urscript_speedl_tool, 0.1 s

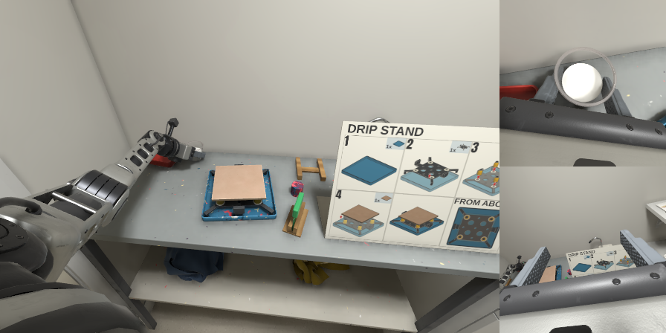R 344 -85 115, 6 19 98, 100 0 -6, 110. L -211 476 699, 41 62 67, 86 0 -51, 59. Base. Head 33 38. Camera 500, 0 61 79, 100 0 0

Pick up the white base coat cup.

speedl(in_tool([0.000, 0.000, 0.000, 0.00, 0.00, 0.00]), a=5) # right
rq_move(0) # right
speedl(in_tool([0.000, 0.000, 0.000, 0.00, 0.00, 0.00]), a=5) # left
rq_move(125) # left
set_base([0.000, 0.000, 0.00])
set_head([0.00, 0.00])
